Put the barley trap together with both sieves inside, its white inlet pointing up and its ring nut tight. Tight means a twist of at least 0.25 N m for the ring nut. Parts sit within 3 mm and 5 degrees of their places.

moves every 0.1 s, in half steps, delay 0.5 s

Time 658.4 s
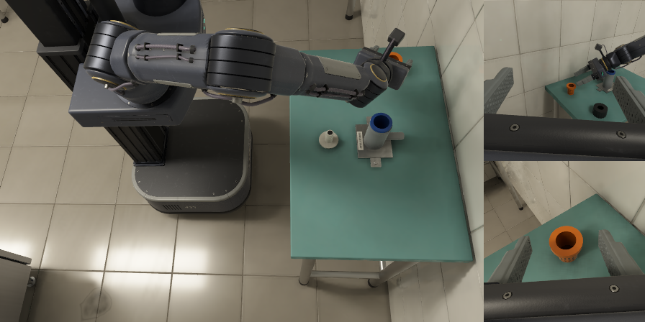C566 R571708401546556569583500444074e488624339 L492637482579507439438504421110e404577483

R498498498500500500500
hold
hold
hold
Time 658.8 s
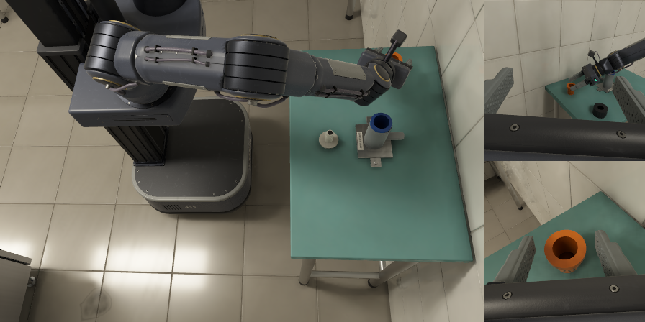C566 R574715405546556569583500444066e493630342 L493637482579507439438503421110e404577483

R496498500500500500497
hold
R498498500
hold
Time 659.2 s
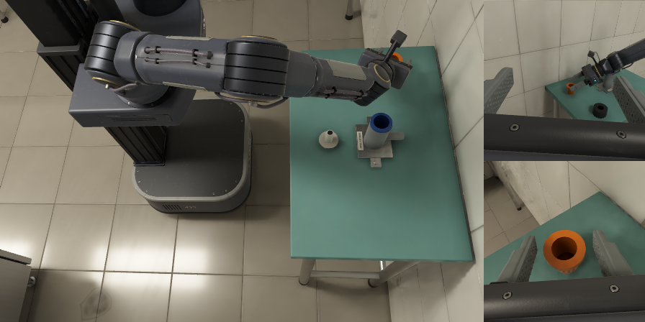C566 R574715405547556569583500444062e493630342 L492637482579507439438504421110e404577483

R498498500500500500483
hold
hold
hold
hold
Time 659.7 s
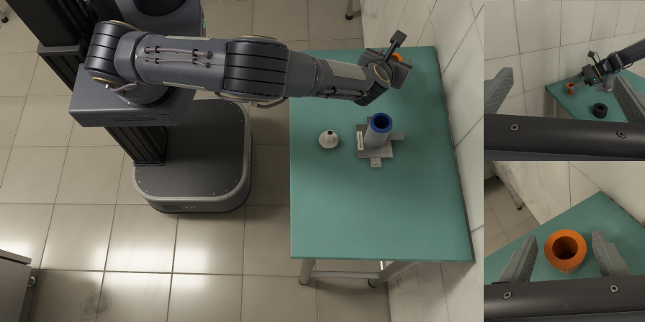C566 R574715405547556569583500444059e492630342 L492637482579507439438503421110e404577483

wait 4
R500484500
R498466494
R491444476500506500500
R481428452500514500500
R476420431500520500500
R474422421500522500500
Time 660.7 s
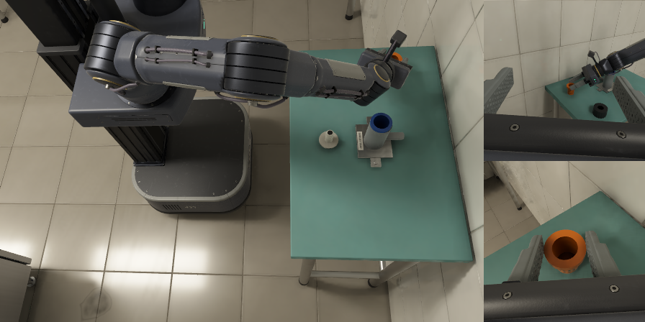C566 R574715405547556569583500444046e492630342 L492637482579507439438503421110e404577483

R472428415500524500500
R468436407500524500500
R464452401500524500500
R462468395500524500500
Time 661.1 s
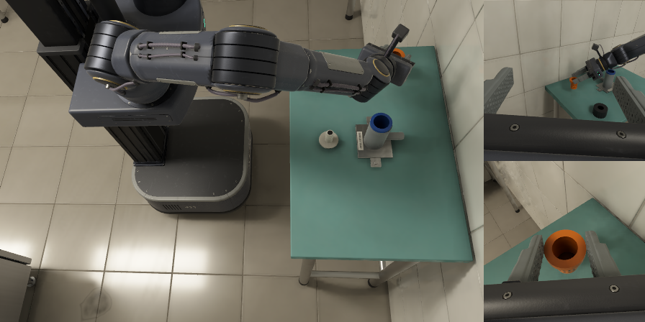C566 R573705400550556566580500440046e487621340 L493637482579507438438503421110e404577483

R464486397500524500500
R466496401500522500500
R474500427500516500500
R481500452500510500500
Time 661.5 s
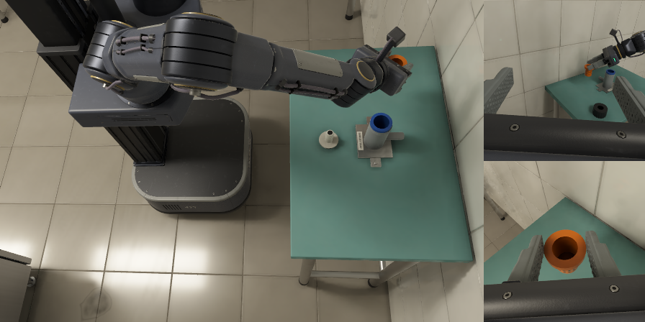C566 R567690383560556557569500427046e473608334 L492637482579507438438504421110e404577483

R491500478
hold
hold
hold
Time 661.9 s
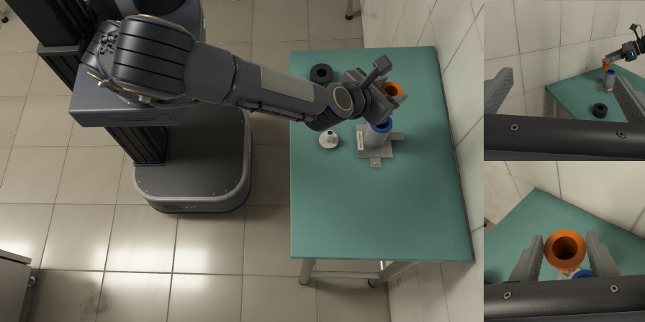C566 R560686362569556546556500417046e460602328 L492637482579507438438504421110e404577483

hold
hold
R500508500
R500518500
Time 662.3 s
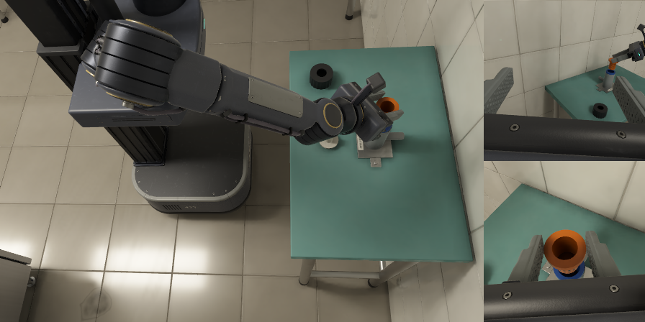C566 R558686355571556543552500414046e457602326 L492637482579507439438504421110e404577483

R500526500
R498530500
R498540500
R498546500
R498538500
R498526500
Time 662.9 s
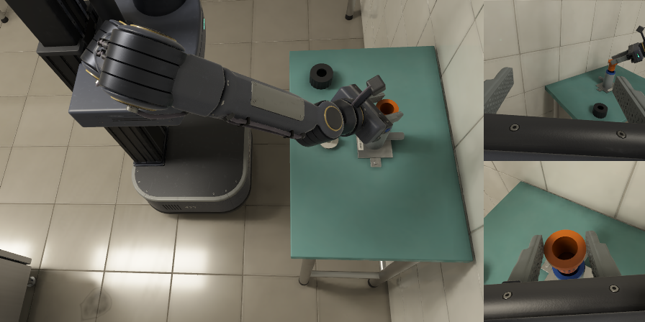C566 R558689355571556543552500415046e458603326 L492637482579507439438504421110e404577483

hold
R498502502
hold
hold
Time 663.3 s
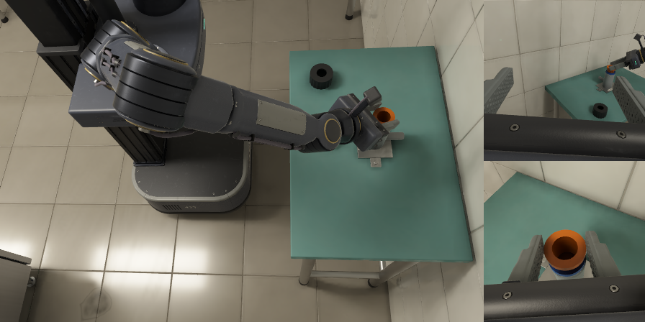C566 R558698355571556543552500415046e461609321 L492637482579507439438504421110e404577483

R496498500500500500514
hold
R498498500
hold
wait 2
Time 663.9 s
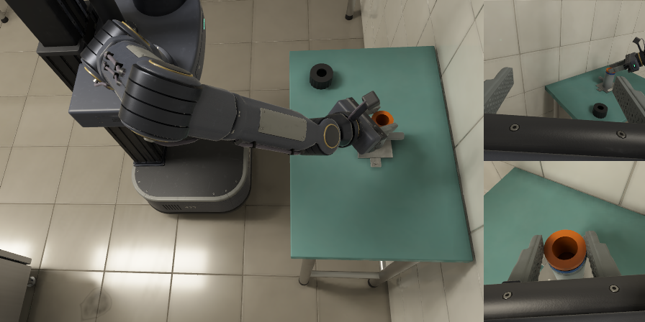C566 R558700355571556543552500415046e462613319 L492637482579507439438504421110e404577483

hold
hold
R488490496500500498505
R476484489500502500509
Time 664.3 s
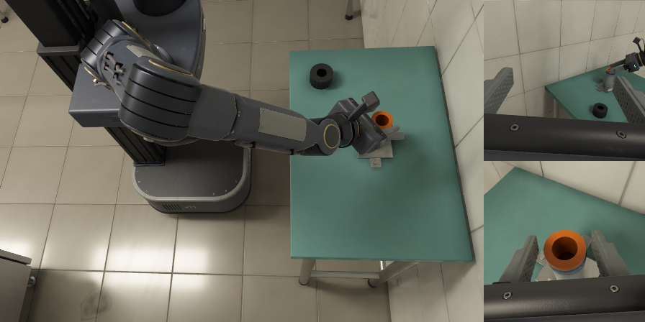C566 R558700355571556543552500415060e462612319 L492637482579507439438504421110e404577483

R450480483
R426486484500504502497
R410506494498508502500e427494468
R406526504498510502497
R410534510498510504500e437522459
R420532512498508504497e472492495
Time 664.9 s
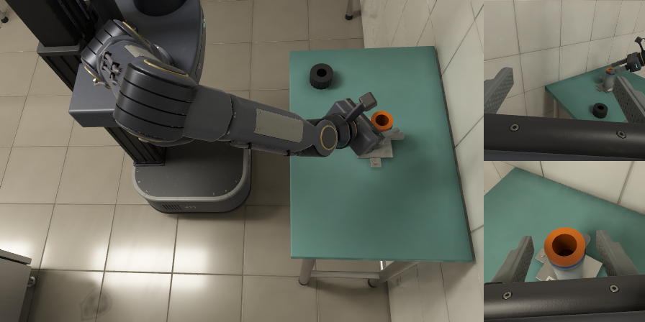C566 R556699354571556543551500414069e459611319 L493637482579507438438504421110e404577483

R436526513498506504500
R456518507498506502497
R474510503
R490504500500500500497
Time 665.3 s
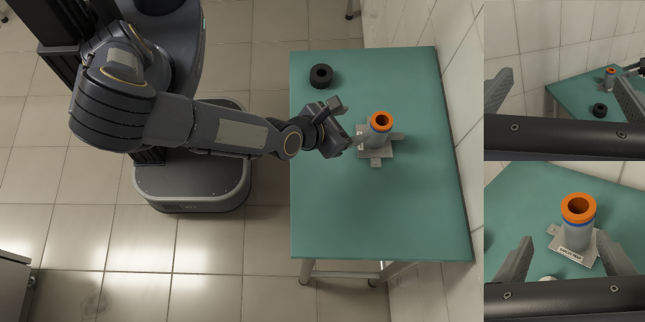C566 R540700352573557538547500412065e445610313 L492637482579507438438504421110e404577483

hold
R500498500500500500500
hold
hold
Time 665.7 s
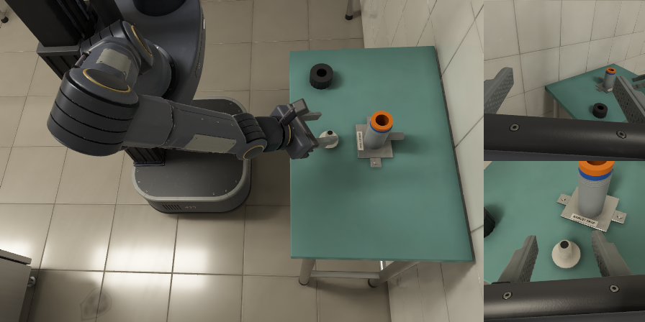C566 R526705354573559534542500409059e442607314 L492637482579507439438504421110e404577483

hold
R498498502500500500497
R500500502
R504508504
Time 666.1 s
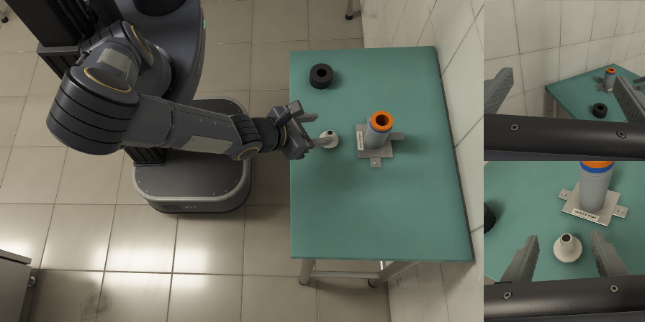C566 R525706354573559534542500409056e442607314 L492637482579507439438504421110e404577483

R510520506
R518534508
R524544511500500500497
R526550511
R524546511500500500497
R518536508
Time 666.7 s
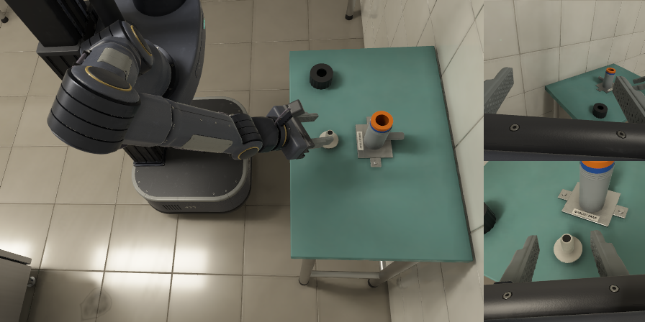C566 R525706354573559534542500409056e443607314 L492637482579507439438504421110e404577483

R512524506498500500497
R506510504
R502502502500500500497
hold
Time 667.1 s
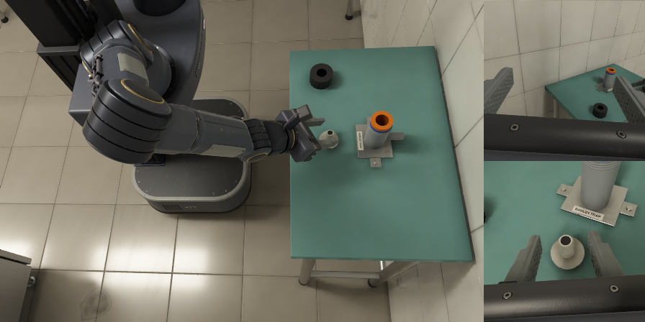C566 R530715356573559534542500409050e452614313 L492637482579507439438504421110e404577483

R498498500500500500497
hold
R498498502500500500497
hold
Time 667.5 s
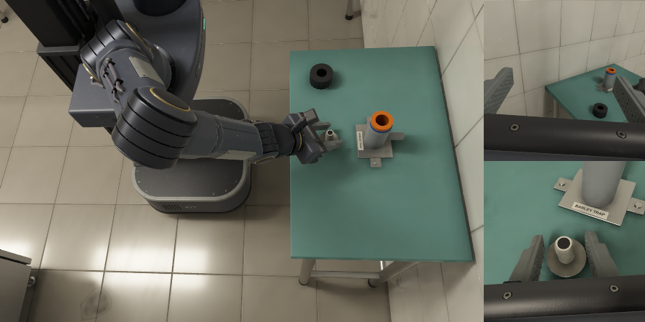C566 R533721357573559534542500409044e458619313 L492637482579507439438504421110e404577483

R498498502500500500478
hold
hold
hold
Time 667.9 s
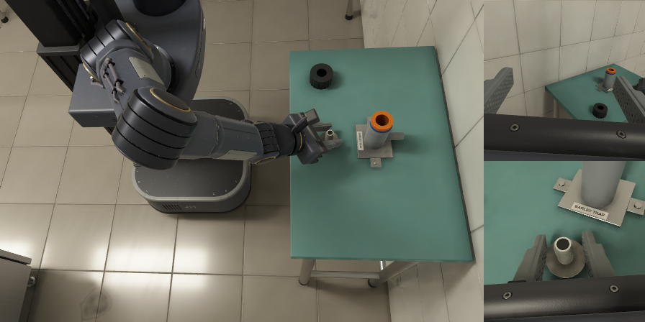C566 R533721357573559534542500409038e458619313 L492637482579507439438504421110e404577483

hold
hold
R498486500
R500472500
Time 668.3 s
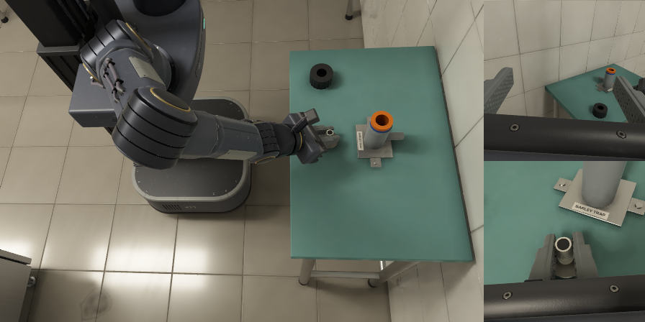C566 R533721357573559534542500409017e458619313 L492637482579507439438504421110e404577483

R510446500500498500500e466472501
R520430500500494500500
R522432501500492498500
R520448500500492498500
R518460504500492500500e451550451
R520460500500494500500
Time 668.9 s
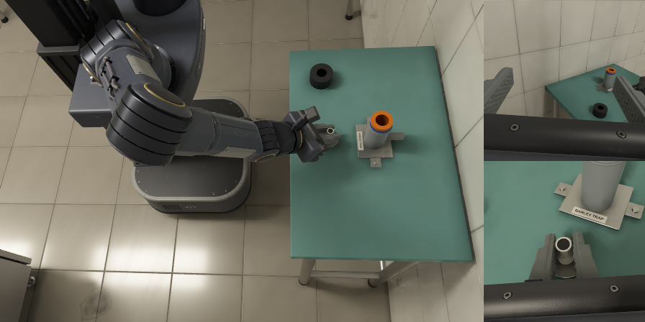C566 R533717357573560534542500409017e457617313 L492637482579507439438504421110e404577483

R528450497500494498500
R546434495500490498500
R562432499500486500500
R572454500500484500500
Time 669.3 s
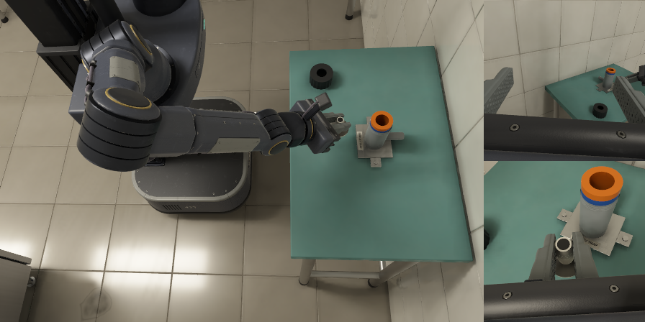C566 R538705357571559538547500412017e448614311 L492637482579507438438504421110e404577483

R568478502500488498500
R552492501502492498500
R530496503500496500500
hold
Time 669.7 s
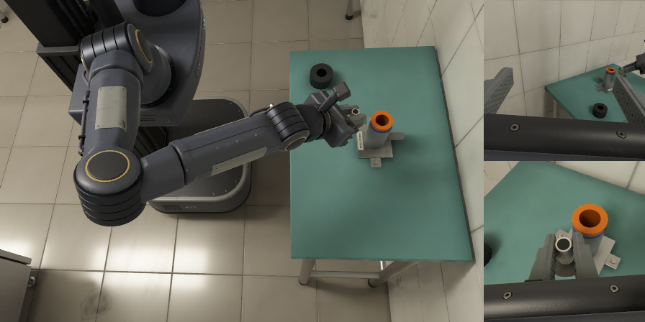C566 R546694356569560542552500415017e438634298 L492637482579507438438504421110e404577483

hold
R498500500
hold
hold
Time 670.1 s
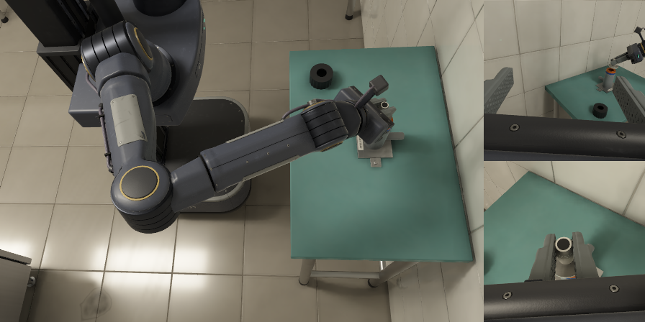C566 R558690356565559547559501419017e447647298 L493637482579507439438504421110e404577483

hold
hold
R496496504
hold
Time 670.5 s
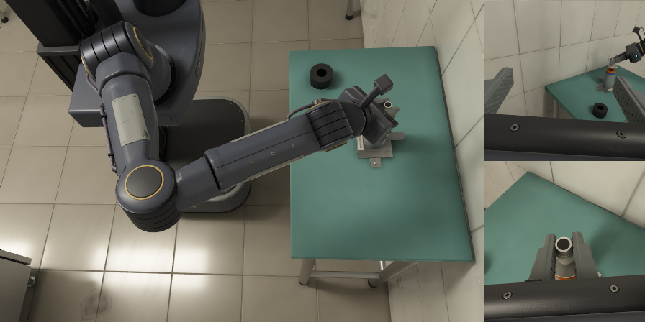C566 R559691356565560547559500419017e449648298 L492637482579507439438504421110e404577483

R498498502
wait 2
R498506500
R498512500
R500518498
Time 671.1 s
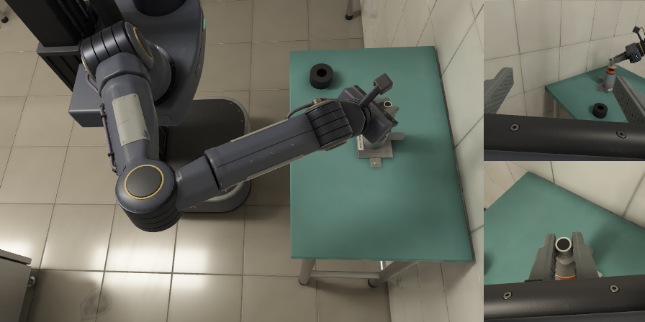C566 R559690356565560547559500419017e449647298 L492637482579507439438504421110e404577483

R500518500
R498516500
R498514502
hold
R498502502
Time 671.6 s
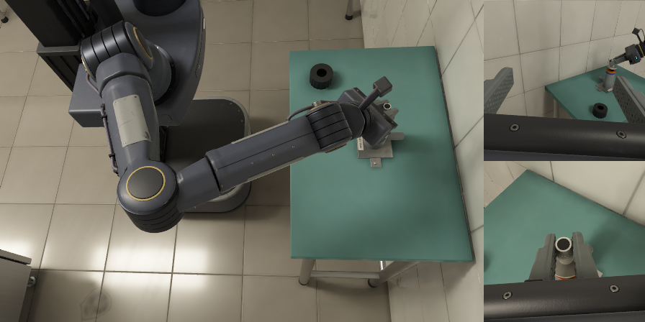C566 R559692356565560547559500419017e449648298 L492637482579507439438504421110e404577483

hold
hold
R498498502500500500523
hold
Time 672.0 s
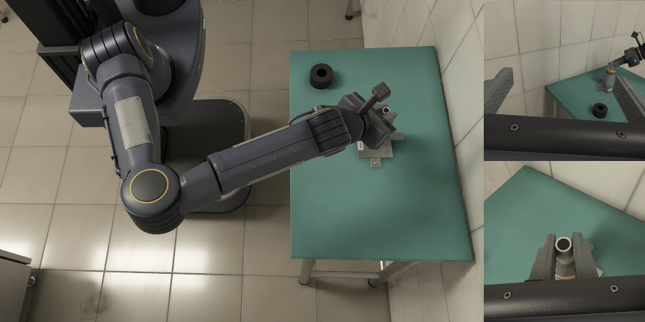C566 R559696356565560547559500419017e449651298 L492637482579507439438504421110e404577483

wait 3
R498498500
hold
hold
R498498502
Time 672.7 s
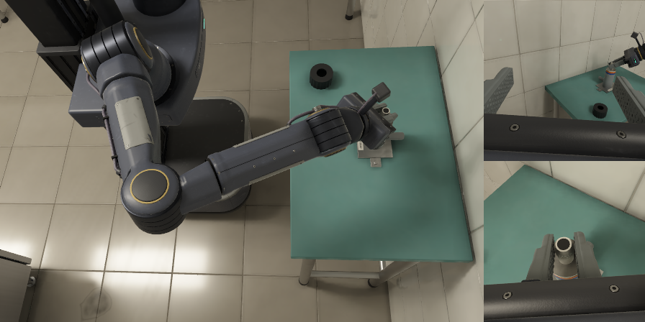C566 R559696356565560547559500419028e450651298 L492637482579507439438504421110e404577483

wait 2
R488490494500500498504
R476478487500498500518
R458458483496496502500
R448440491490492506533
R450438515482484510500
R463448543476478513522
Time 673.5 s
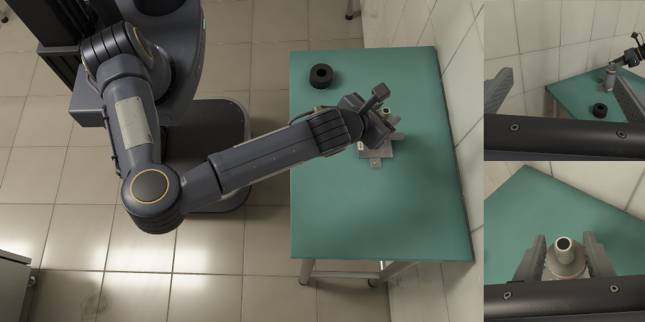C566 R559696356565560547559500419040e450651298 L492637482579507439438504421110e404577483

R473470559474476515500
R475490561474476517504
R473510559474476517500
R475522557474476515500
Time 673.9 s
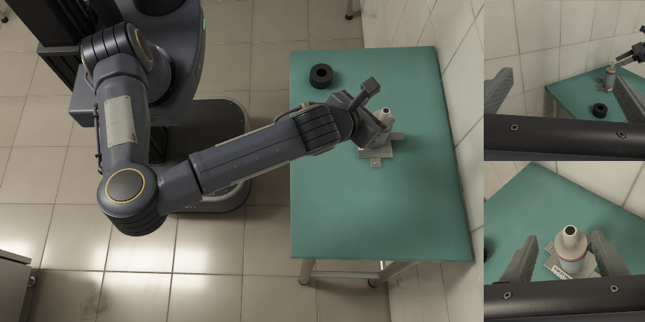C566 R551687353562563547562498421066e443646297 L492637482579507439438504421110e404577483

R473530559474476515500
R473536559474476517500
R473540557474476515500
R473544559474476515503
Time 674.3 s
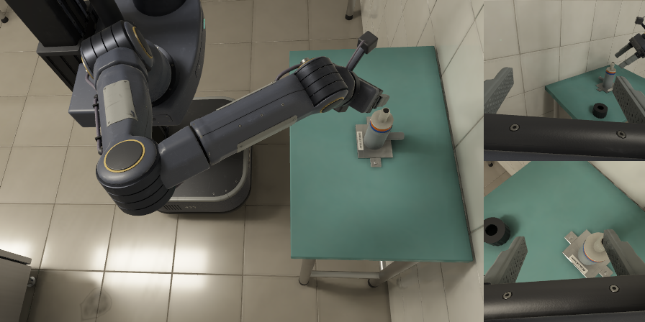C566 R545682365546578543575492434084e448633301 L492637482579507439438504421110e404577483

R473546559474476515500
R473548559472476517500
R475548555474476515500
R473548557474476515500
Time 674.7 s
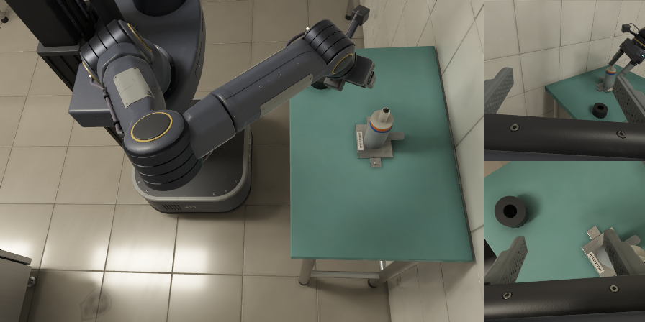C566 R540689376530589534586490449084e459628308 L492637482579507439438504421110e404577483

R475546555474476515500
R477540549476478513500
R483530538482484510500
R487520524488490508500
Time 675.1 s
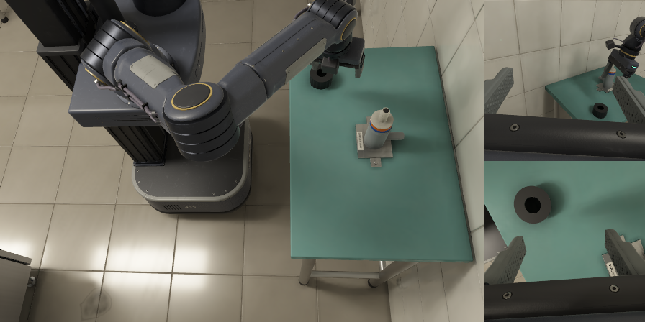C566 R535699388515597520594493467087e473627318 L493637482579507439438504421110e404577483

hold
R496502502
hold
hold
